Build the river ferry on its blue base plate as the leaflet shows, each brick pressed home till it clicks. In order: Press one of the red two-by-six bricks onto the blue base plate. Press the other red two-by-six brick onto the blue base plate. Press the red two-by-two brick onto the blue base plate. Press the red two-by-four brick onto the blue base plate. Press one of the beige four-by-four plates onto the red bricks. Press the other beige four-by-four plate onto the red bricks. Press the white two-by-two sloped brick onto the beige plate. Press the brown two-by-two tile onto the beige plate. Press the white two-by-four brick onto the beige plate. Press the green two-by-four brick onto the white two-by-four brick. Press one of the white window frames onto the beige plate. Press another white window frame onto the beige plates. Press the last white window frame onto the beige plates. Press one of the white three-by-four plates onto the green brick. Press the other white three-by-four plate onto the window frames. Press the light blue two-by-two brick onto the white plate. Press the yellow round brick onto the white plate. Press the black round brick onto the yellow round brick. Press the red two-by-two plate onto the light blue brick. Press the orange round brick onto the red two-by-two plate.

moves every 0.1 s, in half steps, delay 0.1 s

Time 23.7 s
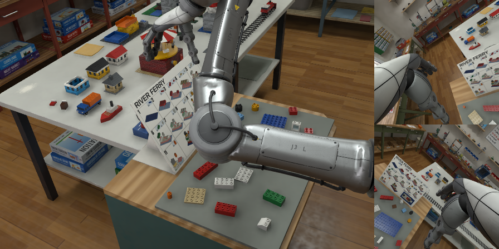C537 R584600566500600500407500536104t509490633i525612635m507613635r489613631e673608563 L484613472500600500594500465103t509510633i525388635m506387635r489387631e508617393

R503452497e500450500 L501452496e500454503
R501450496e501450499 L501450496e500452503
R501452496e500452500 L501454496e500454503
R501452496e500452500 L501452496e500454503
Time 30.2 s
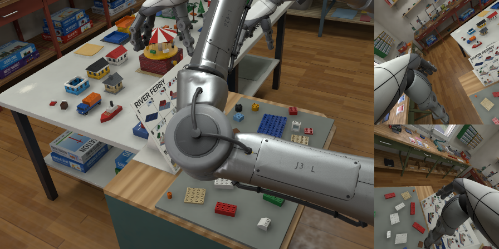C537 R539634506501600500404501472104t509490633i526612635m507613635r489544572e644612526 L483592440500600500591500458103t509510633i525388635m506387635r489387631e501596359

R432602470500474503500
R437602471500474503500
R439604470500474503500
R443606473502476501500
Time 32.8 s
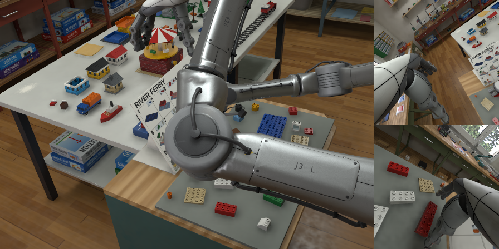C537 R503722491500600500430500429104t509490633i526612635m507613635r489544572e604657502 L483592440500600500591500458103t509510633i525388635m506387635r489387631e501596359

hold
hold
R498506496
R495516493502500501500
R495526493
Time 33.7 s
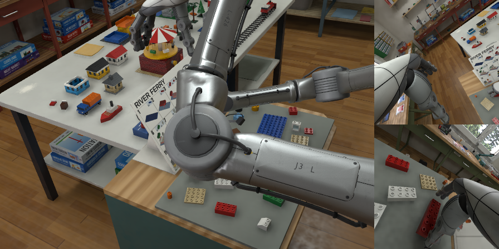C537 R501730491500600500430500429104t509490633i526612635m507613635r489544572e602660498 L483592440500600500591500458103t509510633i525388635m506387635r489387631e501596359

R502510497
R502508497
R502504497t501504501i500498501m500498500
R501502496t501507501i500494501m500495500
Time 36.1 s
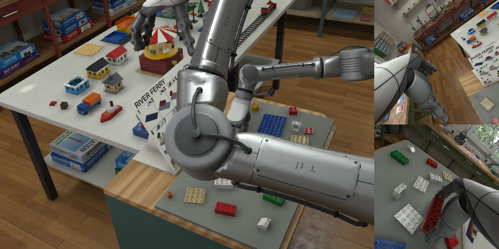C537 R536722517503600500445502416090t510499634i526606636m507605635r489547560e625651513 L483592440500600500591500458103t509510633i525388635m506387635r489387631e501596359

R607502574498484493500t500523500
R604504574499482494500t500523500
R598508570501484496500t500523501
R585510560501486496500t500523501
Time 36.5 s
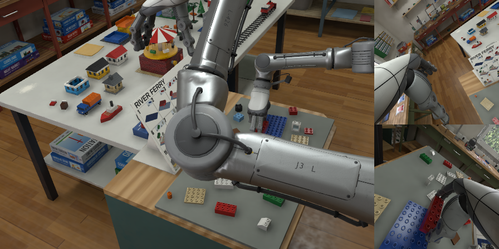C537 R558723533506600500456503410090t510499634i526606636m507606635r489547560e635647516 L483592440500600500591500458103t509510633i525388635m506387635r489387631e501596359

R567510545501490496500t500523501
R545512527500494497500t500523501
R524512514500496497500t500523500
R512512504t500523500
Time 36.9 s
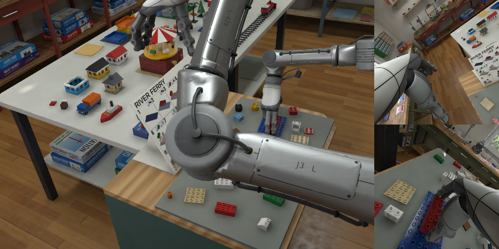C537 R570726541508600500461503408090t510499634i526606636m507606635r489547560e638646517 L483592440500600500591500458103t509510633i525388635m506387635r489387631e500596359

R504506498t500523500
R502502497t500523500
Rt500523501
Rt500523501
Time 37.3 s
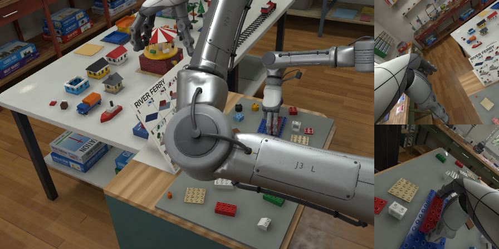C537 R571728542508600500462503408090t510499634i526606636m507606635r489547560e637646517 L483592440500600500591500458103t509510633i525388635m506387635r489387631e500596359

R502498497t500523501
R502504501502500501500t500523500
R503508505502502504500t500523500
R505508504502502504500t500523500
R504504501t500523501
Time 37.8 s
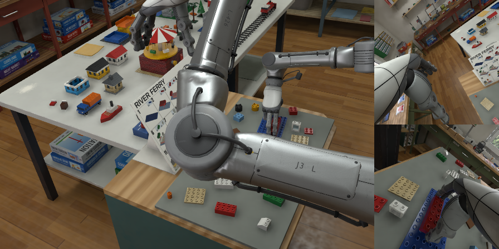C537 R571729543507600501462504408090t510499634i526606636m507606635r489547560e637647516 L483592440500600500591500458103t509510633i525388635m506387635r489387631e500596359

R506500499500500503500t500523501m499487500
R508498499501500506500t500523501
R510502497501500508500t500523500
R507504498500500513500t500523500e507502501
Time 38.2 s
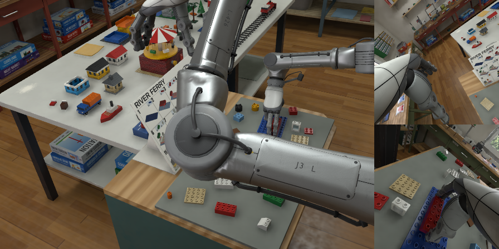C537 R572730544505600501461503408090t510499634i526606636m507606635r489547560e638648516 L483592440500600500591500458103t509510633i525388635m506387635r489387631e500596359

R505508497500500510500t500523500
R504510495501500506500t500517501i500493501m500490500
R501504496t500506501i500497501m500497501
R500500497t500500501i500501500m500501500
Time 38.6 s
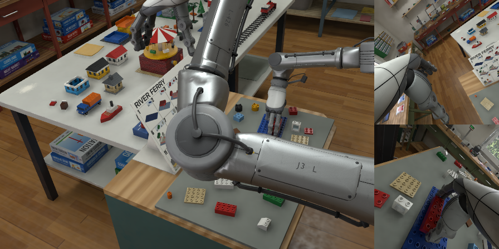C537 R572731544498600501461500408090t510499634i526606636m507605635r489547560e641647516 L483591440500600500591500458103t509510633i525388635m506387635r489387631e501596359

R500500497t500500501
Rt500499500i500501500m500501500
Ri500501500m500501500
R502494494t500498500i500503500m500503500
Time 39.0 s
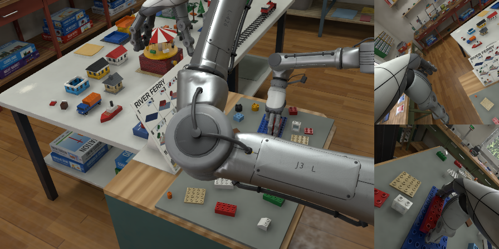C537 R572731544498600501461500408095t510497634i526607636m507607635r489547560e641648516 L483592440500600500591500458103t509510633i525388635m506387635r489387631e501596359

R501482496i500502500
R501470496498498499500t500502500i499498500m500498500r500497511
R501468498t501506500i499493500m500493500
R501472498500500497500t501509500i500491500m500490500
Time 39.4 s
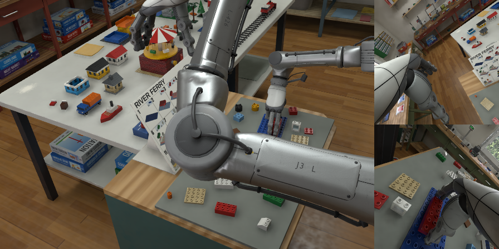C537 R572728543498600501462500408098t510495634i526609636m507609635r489545562e642646517 L483591440500600500591500458103t509510633i525388635m506387635r489387631e500596359

R503482502500500497500t501503500i500491500m500495500
R505492509t501503500i500496500m500495500
R510498520t500499500i500501500m500499500
R512498527t500509500i500499500m500495500r500500499
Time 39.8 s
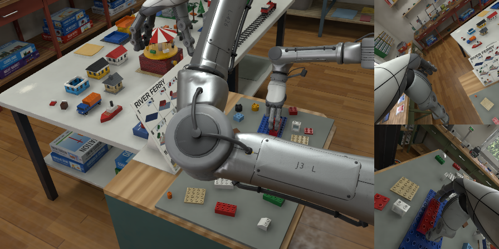C537 R573725545500600500462500408081t511502634i526598636m507601635r489544571e642645518 L483592440500600500591500458103t509510633i525388635m506387635r489387631e500596359

R512498530t500500499i500500499m500499500r501500500
R512498530t500501500i500499500m500498500
R510498523i500499500m500501500r500500501
R509500515
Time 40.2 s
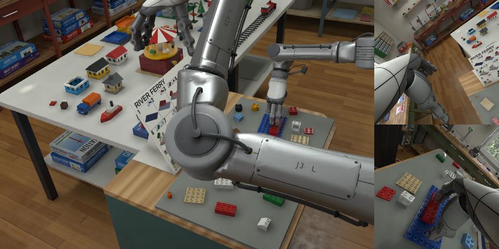C537 R575725551500600500462500408077t511505634i526599635m507597635r490544571e637644518 L483592440500600500591500458103t509510633i525388635m506387635r489387631e500596359

R503504505
R503510500
R504518498
R507526501
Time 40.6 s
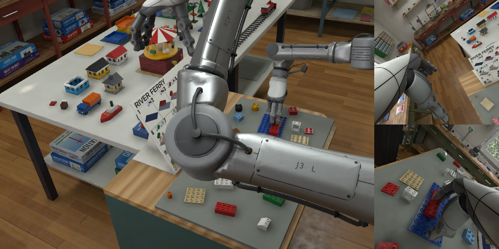C537 R576726554500600500462500407077t511504634i526598635m507598635r489544572e634645517 L483591440500600500591500458103t509510633i525388635m506387635r489387631e500596359

R509536502
R509546502
R509554502i501496501
R510560503m500499500
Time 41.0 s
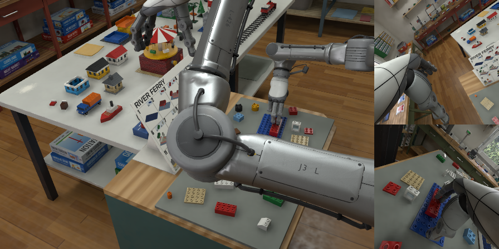C537 R577727555497600496462496408079t511504634i525601634m507599635r489544572e628645516 L484591439500600500591500458103t509510633i525388635m506387635r489387631e501596359

R514562501i502494502m501498501
R516560500i502493503
R500502503500500500500i503492503 L499502507
Ri503489503m502497502
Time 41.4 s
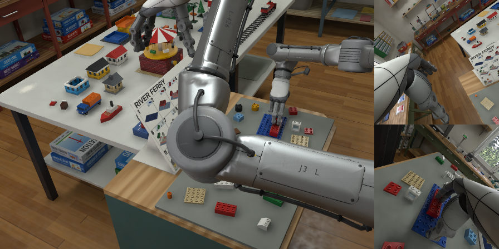C537 R578728554495600492462491408081t511504634i524604634m505599634r489544572e624645515 L483592439500600500591500458103t509510633i525388635m506387635r489387631e501596359

hold
Ri500501500m500500499
Ri499499499m500498499
R504500495i498499499
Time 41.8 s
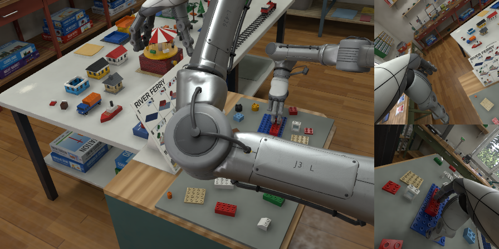C537 R577728555494599490462489408078t511504634i527598636m507599636r489544572e624645516 L483592441500600500591500458103t509510633i525388635m506387635r489387631e501596359

Rm500498500 L501500498
R500500500504500498500
R497496495513500493500
R493492487521500489500
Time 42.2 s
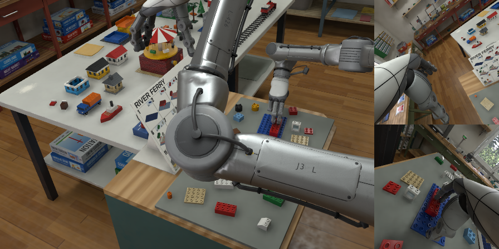C537 R577728555495600492462491408078t511504634i526598635m507599635r489544572e625645516 L483592440500600500591500458103t509510633i525388635m506387635r489387631e501596359

R497492485517500491500m500497501
Rm500498501
hold
hold
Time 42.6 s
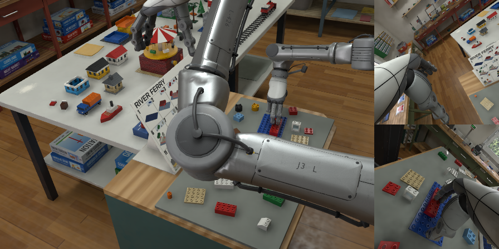C537 R576727554501600502462502407076t511504634i525597635m507596635r489544572e635645517 L484592440500600500591500458103t509510633i525388635m506387635r489387631e501596359

Rm500500501
Ri500501500m499500500
R504498495m499501500
R504492495
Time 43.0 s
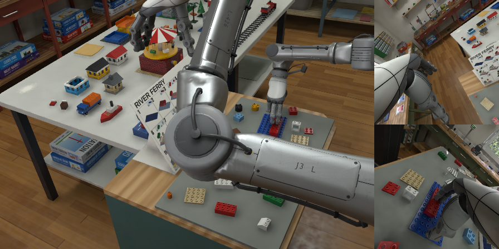C537 R576727554501600502462502407076t511504634i525597635m507596636r489544572e635645517 L483592440500600500591500458103t509510633i525388635m506387635r489387631e500596359

R502484497m500501500
R502480497i501501500 L501498496
R502480497t500498500i501503500m501503500
Rt499494500i500506500m501506500
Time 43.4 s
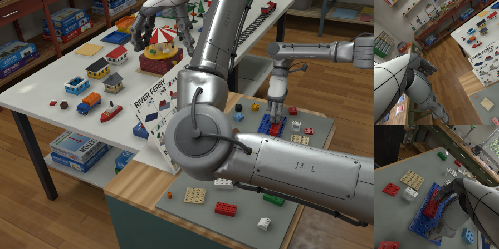C537 R576725554501600502462502408076t511504634i525597635m506597636r489544572e637644518 L483592440500600500591500458103t509510633i525388635m506387635r489387631e500596359

Rt499491500i500509500m500509500
Rt498490499i500510500m500511499
Rt499491499i500509500m500510500
hold
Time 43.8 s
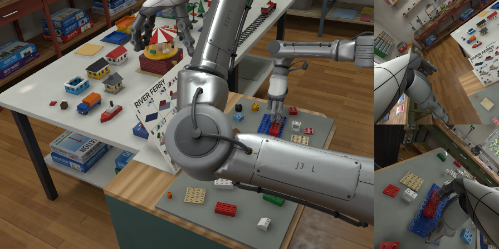C537 R576724554501600502462502407095t510496634i526607635m507606635r489544572e637644518 L483592440500600500591500458103t509510633i525388635m506387635r489387631e500596359

R501496496
hold
hold
hold
R499494489
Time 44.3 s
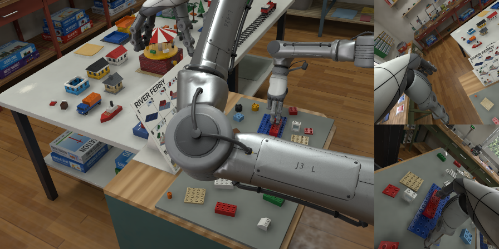C537 R576724554501600502462502407104t509490633i526610636m507613636r489544572e637644518 L483592440500600500591500458103t509510633i525388635m506387635r489387631e500596359

R495492478
R491494463499500502500
R489500453e515504497
R489508453499500504500e512506497
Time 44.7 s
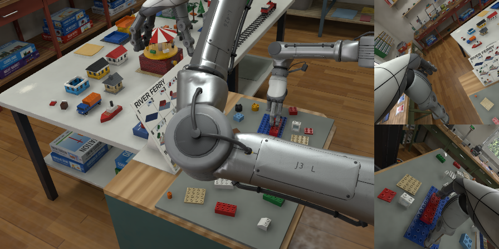C537 R574723549501600502462502407104t509490633i526610636m507613636r489544572e640644518 L483592440500600500591500458103t509510633i525388635m506387635r489387631e500596359

R490514461
R494520475
R499522489
R501518496
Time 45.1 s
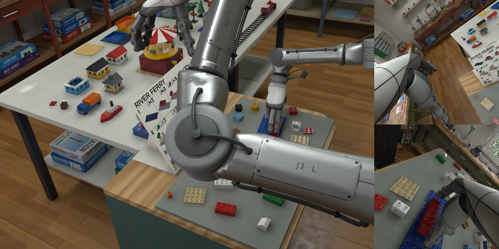C537 R572727543499600502462501408104t509490633i526610636m507613636r489544572e643645517 L483592440500600500591500458103t509510633i525388635m506387635r489387631e500596359

R500512497
R502508497
R502504497500500500500t501504501i500501500m500498500
R502502497t501507501i500497500m500495500
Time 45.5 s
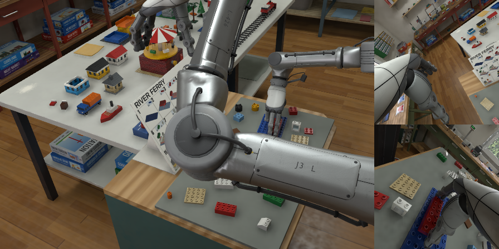C537 R572730543499600501462501408104t509490633i526610636m507613636r489544572e642647516 L483592440500600500591500458103t509510633i525388635m506387635r489387631e500596359

Rt502509501i500493500m500492500
R501500496t502510500i500491500m500490500
Rt500501500i500499500m500489500
Rt500503501i500499501m500499500
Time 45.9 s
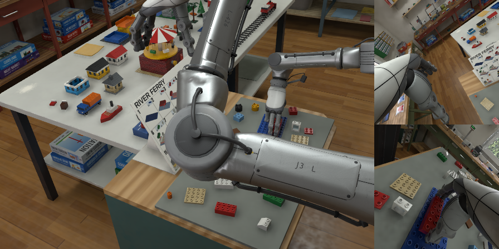C537 R572730543499600501462501407092t510497633i526605635m507605635r489544572e641648516 L483592440500600500591500458103t509510633i525388635m506387635r489387631e500596359

Rt500513502i500495501m500497500r500500497
Rt501524502i499490501m500494500
Rt501524501i499490501m500491500r500500497
R501496498t501523501i499489501m500489500r500500497
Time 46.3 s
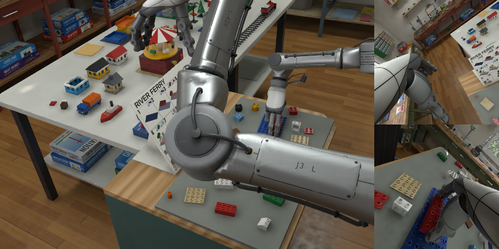C537 R572730543499600501462501407091t510498634i526605636m507605635r489544569e642648516 L483592440500600500591500458103t509510633i525388635m506387635r489387631e500596359

R501488498498500499500t500523501r500500497
R500480500497500498500t500522501i499488502r500500497
R498480503495500493500t500522501m499489500r500500497
R493486505492500491500t500522501r500501497
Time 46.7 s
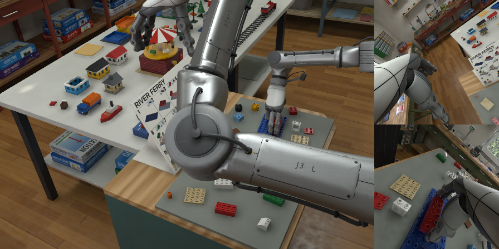C537 R572728543501600500462500407090t510499634i526605636m507605635r489544565e641647516 L483592440500600500591500458103t509510633i525388635m506387635r489387631e500596359

R493494502492500491500t500522501i499488501r500501497
R497500500495500493500t500522501r500501497
Rt500522501r500501498
Rt500522501r500501498
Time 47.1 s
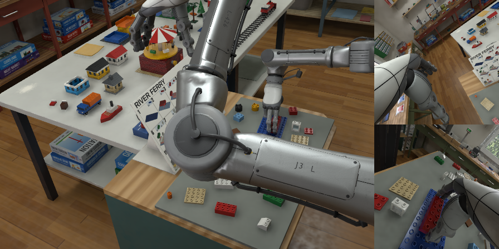C537 R571728545506600495462497408090t510499634i526605635m507605635r489545562e633647516 L483592440500600500591500458103t509510633i525388635m506387635r489387631e500596359

Rt500522501r500502499
Rt500522501
R501498496t500522501
R499504494t500522501
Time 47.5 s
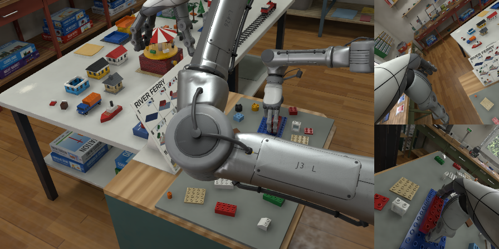C537 R572728545506600495462498408090t510499634i526605635m507605635r489547560e633647516 L483592440500600500591500458103t509510633i525388635m506387635r489387631e500596359

R501508496500500503500t500522501
R501508496t500522501
R504504495502500501500t500522501
R505502491t500522501m500489500
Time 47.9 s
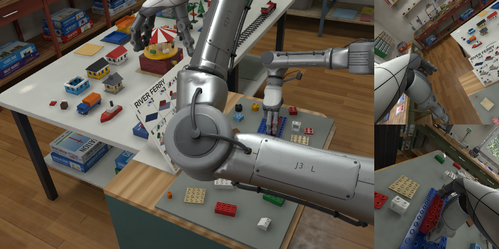C537 R571730544505600495462497408090t510499634i526605635m507605635r489547560e633648516 L483592440500600500591500458103t509510633i525388635m506387635r489387631e500596359

R507500488505500504500t500522501
R507502491508500506500t500522501
R505504494508500509500t500523501
R504506495507500508500t500523501
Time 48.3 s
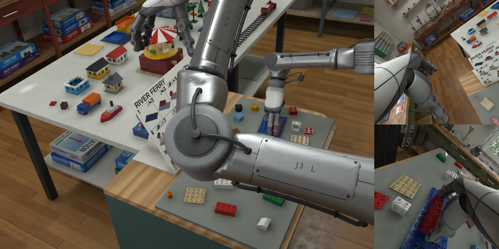C537 R572731543502600499462500407090t510498634i525605635m507605635r489547560e637648516 L483592440500600500591500458103t509510633i525388635m506387635r489387631e500596359

R504508498505500504500t500517501i500491501m500492500
R503504500t500506500i500497500m500497500
R501500498t500499500i500500501m500500501
R501498498i500500501m500501500
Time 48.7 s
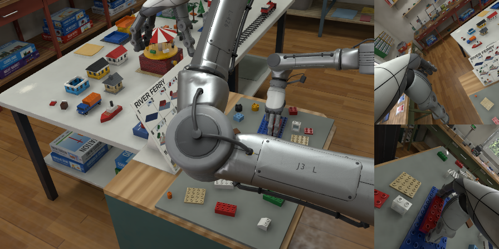C537 R572731543500600502462501407092t510498634i526606635m507606635r489547560e640648516 L483592440500600500591500458103t509510633i525388635m506387635r489387631e500596359

Rt500499500i500500501
Ri499500500m500501500
R502494497t500498500i500501500m500502500
R501484496
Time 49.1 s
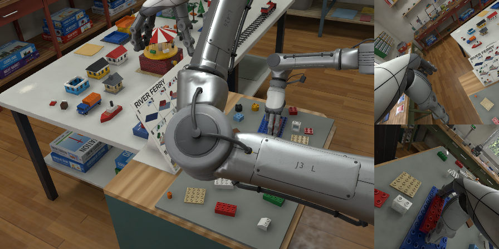C537 R572731543500600501462501407095t510496634i525608636m507608635r489547560e640648516 L483592440500600500591500458103t509510633i525388635m506387635r489387631e500596359

R500472497t500502500m500498500r500496511
R500468497t501505500m500494500
R502472497498500499500m500491500r500498509
R505482504t501504500m500495500
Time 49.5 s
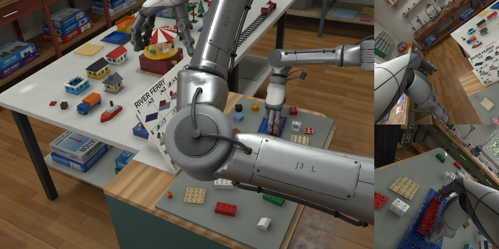C537 R572726543500600502462501407092t510499634i526609636m507605635r489543570e642646517 L483592440500600500591500458103t509510633i525388635m506387635r489387631e500596359

R507492511t501505500m500495500
R510498520i500497500m500498500
R510498526t500513501i500492501m500494500r500500497
R511498531t500501500i500498500m500499500r500499500
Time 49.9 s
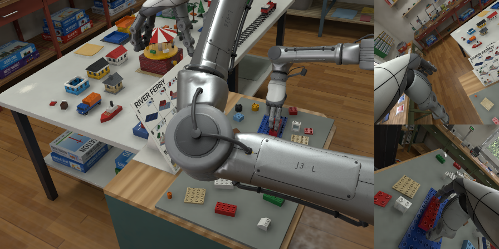C537 R573725547500600501462501407082t511504634i526606636m507599635r489544571e641645517 L483592440500600500591500458103t509510633i525388635m506387635r489387631e500596359

R514498531i500497500r500500501
R511496524500500500500i500498499m500501500
R509498515
R503504505i500497500
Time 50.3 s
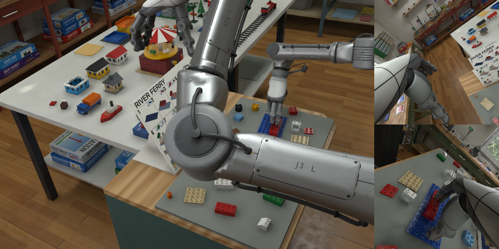C537 R575725553500600500462500407078t511505634i525601636m507598635r489543572e636645517 L483592440500600500591500458103t509510633i525388635m506387635r489387631e500596359

R503512500i500497500
R504518498
R507524501i500497500
R509534502
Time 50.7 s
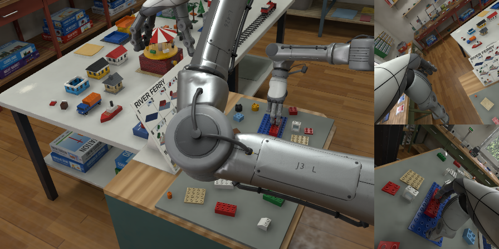C537 R576727554499600499462499407079t511504634i526601635m507598635r489544572e633645517 L483592440500600500591500458103t509510633i525388635m506387635r489387631e500596359

R509542502i500494501
R509550505i500493501
R510554503i500491502
R514554501i501490502
